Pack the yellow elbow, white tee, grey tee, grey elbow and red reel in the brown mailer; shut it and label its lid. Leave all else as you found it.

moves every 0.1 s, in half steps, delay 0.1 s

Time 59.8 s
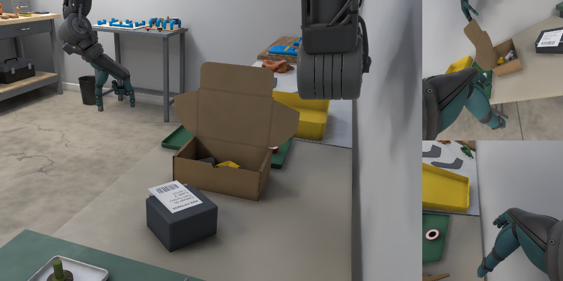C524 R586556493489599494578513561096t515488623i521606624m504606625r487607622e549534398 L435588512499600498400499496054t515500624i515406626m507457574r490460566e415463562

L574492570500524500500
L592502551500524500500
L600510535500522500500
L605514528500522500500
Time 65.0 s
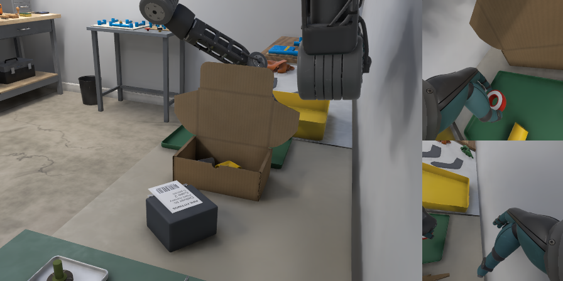C524 R586556493489599494578513561096t515488623i521606624m504606625r487607622e549534398 L548615532500600500441500581031t515485624i514421625m507456564r490459557e463521544

L385488504500464500500
L385490504500464500500
L387490503498466499500
L388492501498466499500
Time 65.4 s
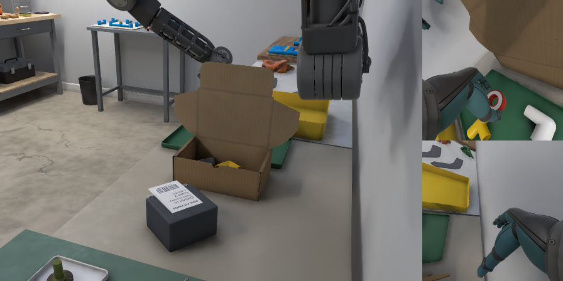C524 R586556493489599494578513561096t515488623i521606624m504606625r487607622e549534398 L521612533500600500421500561031t515485624i514421625m507455563r490458556e432510547

L387492499500464500500
L386494496500464500500
L386496494500464500500
L388496490500464500500
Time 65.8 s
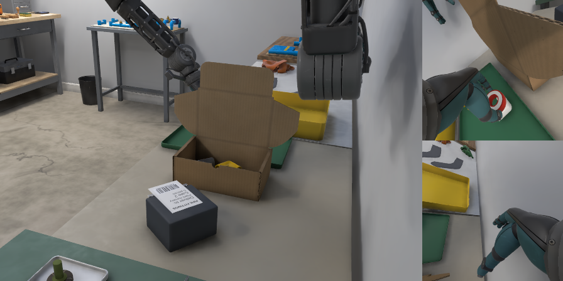C524 R586556493489599494578513561096t515488623i521606624m504606625r487607622e549534398 L496611533500600499407500537031t515485624i514421625m507455563r490458556e416495548

L387496486500464500500t500484498r499499499e467432517
L386496483502464501500e483438526
L390496480501464498500e484450513
L390498474500464500500e480466496
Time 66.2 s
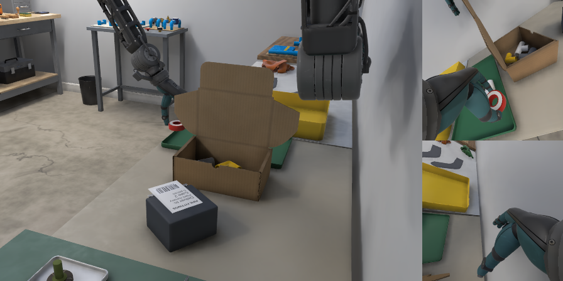C524 R586556493489599494578513561096t515488623i521606624m504606625r487607622e549534398 L472610529500600500401500511031t514485624i514422625m507455563r489457555e410482551

L392498462500464500500e476478484
L398498454502462501500e475488477
L409496436500462500500e478500474
L427492422500462500500e481510471
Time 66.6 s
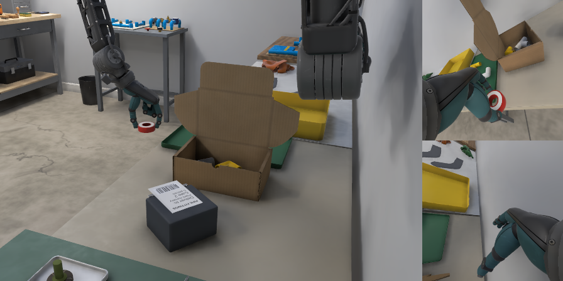C524 R586557493489599494578513561096t515488623i521606624m504606625r487607622e549533398 L453610521500600500401500487031t514485624i514422625m507455563r489457555e407479548

L461486407500462500500e479520460
L497482398502462501500e481532450
L535482400502462501500e485542445
L565480412500462500500
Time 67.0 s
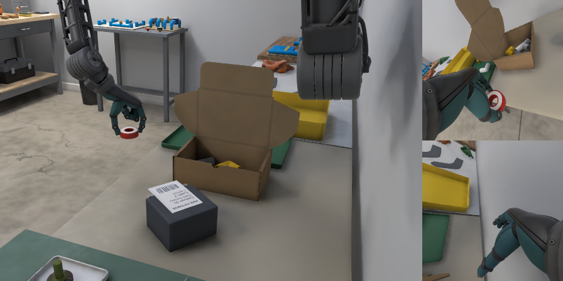C524 R586556493489599494578513561096t515488623i521606624m504606625r487607622e549534398 L448606499500600500410500456031t514485624i514422625m507455563r489457555e402485537

L583482425500460500500
L591484437500460500500
L600486447500462500500
L606486455500462500500
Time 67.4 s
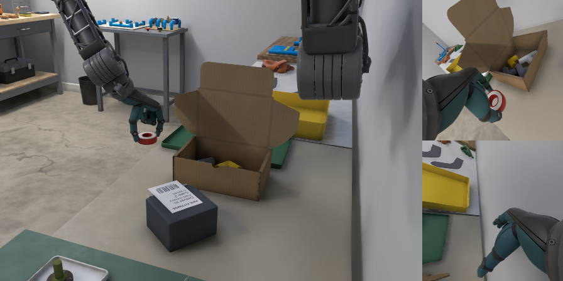C524 R586556493489599494578513561096t515488623i521606624m504606625r487607622e549534398 L467602485500600500426500432031t514485624i514422625m507455563r489457555e400496519

L609490463500462500500
L609492468500462500500e540566404
L611494475500462500500e554566407
L613498480500460500500e567564406
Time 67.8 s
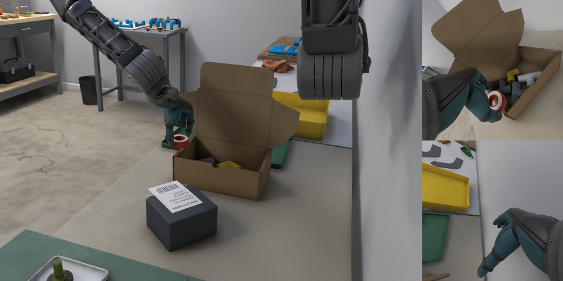C524 R586556493489599494578513561096t515488623i521606624m504606625r487607622e549534398 L490601478500600500449500414031t514485624i514422625m507455563r489457555e407510499

L613500486501460498500
L611502490501462498500
L611504496500462500500
L610506500500462500500e611548447
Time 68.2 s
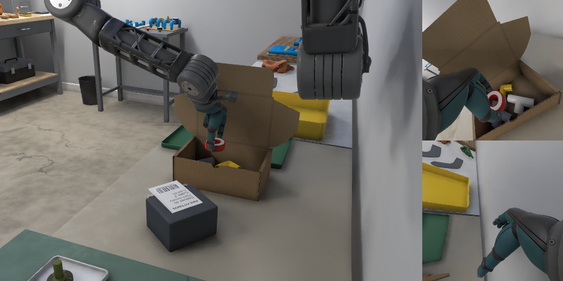C524 R586556493489599494578513561096t515488623i521606624m504606625r487607622e549534398 L511601475501600500472500404031t514485624i514422625m507455563r489457555e420519484

L592506502500468500500e604542476
L569506504500476500500e581528486
L535504503500486500500
hold
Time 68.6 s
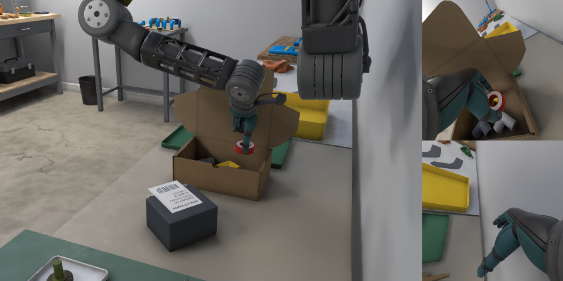C524 R586556493489599494578513561096t515488623i521606624m504606625r487607622e549534398 L529602476500600500493500400031t514485624i514422625m507455563r489457555e441527476

L497500501
hold
L501504503
L505524515
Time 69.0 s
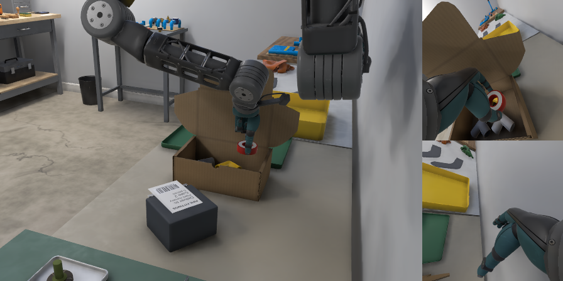C524 R586556493489599494578513561096t515488623i521606624m504606625r487607622e549534398 L529602476500600500494500400031t514485624i514422625m507455563r489457555e443528475

L508546529
L508566529
L505576521
L502576507500500500500e538514519
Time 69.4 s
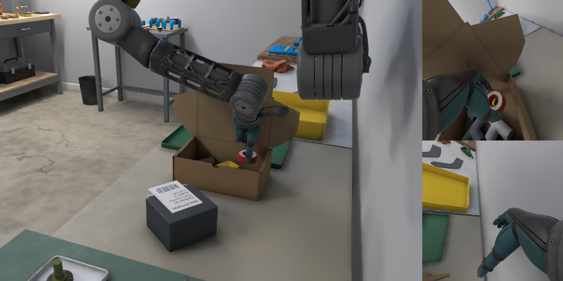C524 R586556493489599494578513561096t515488623i521606624m504606625r487607622e549534398 L530613481500600500494500400031t514485624i514422625m507455563r489457555e446529477

L501570503e540516529
L499554502e532512523
L499534502
L498516499
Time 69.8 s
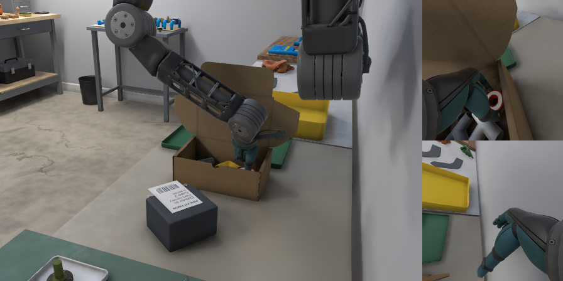C524 R586556493489599494578513561096t515488623i521606624m504606625r487607622e549534398 L531627481500600500494500400031t514485624i514422625m507455563r489457555e454532482

hold
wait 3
Lt501491499i501508499
Lt500499500i500501500
Lt500502500i500498500
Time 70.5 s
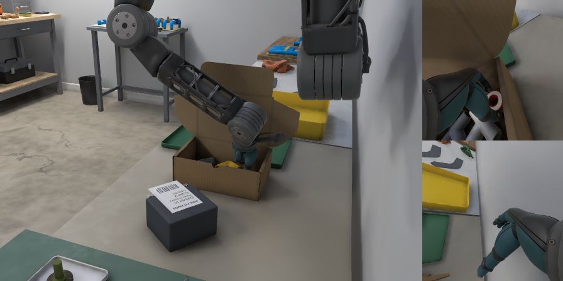C524 R586556493489599494578513561096t515488623i521606624m504606625r487607622e549534398 L531628481500600500494500400032t514485624i515421625m507455563r489457555e455532482

Lt500504500i500496500
Lt500507500i500494500m500501503r500501503
Lt501505500m500501506r500501505
Lm500500506r501501505
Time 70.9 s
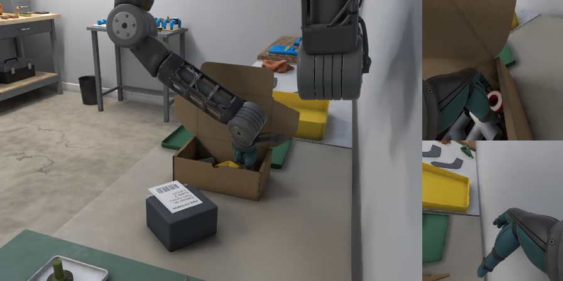C524 R586556493489599494578513561096t515488623i521606624m504606625r487607622e549534398 L531628481500600500494500400040t514491624i514416625m507456564r489457557e455532482

Lt501500500m500500506r501501505
L500486500m500500506r500501505
L501462498i501500500r500501504
L498436493r500501503
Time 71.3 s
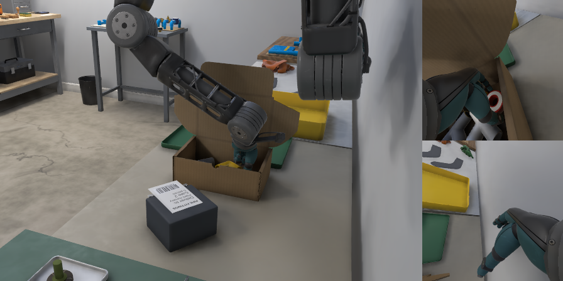C524 R586556493489599494578513561096t515488623i521606624m504606625r487607622e549534398 L531626481500600500494500400042t515492624i514414625m507457573r490459564e453532482

L495418485
L493418480
L494432478
L494456483
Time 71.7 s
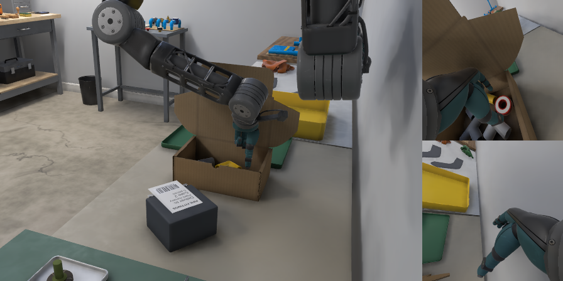C524 R586556493489599494578513561096t515488623i521606624m504606625r487607622e549534398 L530611479500600499494499400042t515492624i515414625m507456574r490460566e447530480

L497480492
hold
hold
hold
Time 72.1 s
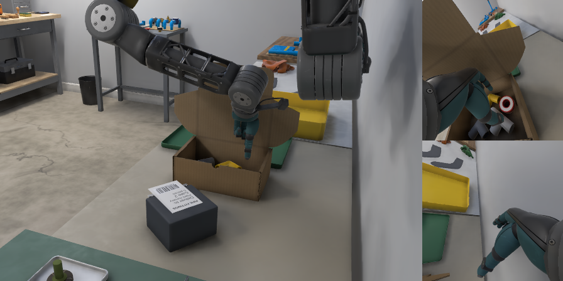C524 R586556493489599494578513561096t515488623i521606624m504606625r487607622e549534398 L529605477500600500494500400042t515492624i515414625m507456574r490460566e444529479

R489494483497502490500e507498477 L480484490502510501500e480496514
R476486463497506481500e502498458 L460464482504520501500
R462482444496508473500 L435448474506528502500
R456478436493508467500 L427438472506532502500
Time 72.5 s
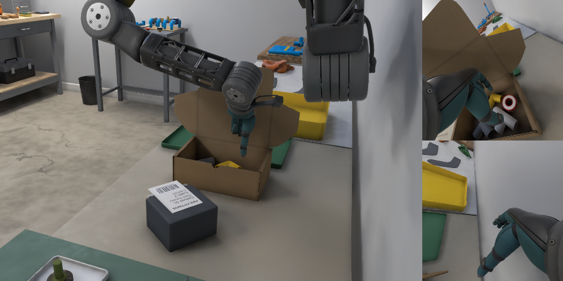C524 R583554488498600492581506559096t515488623i521606624m504606625r487607622e548533390 L523600474500600502484502401042t515492624i515414625m507456574r490460566e435527483

R455476433492508465500 L421432471506536502500
R455474433492508465500 L424432470506536502500
R455476433492508465500 L422432469506536502500
R457476434492510465500 L422432469506536502500e437462551
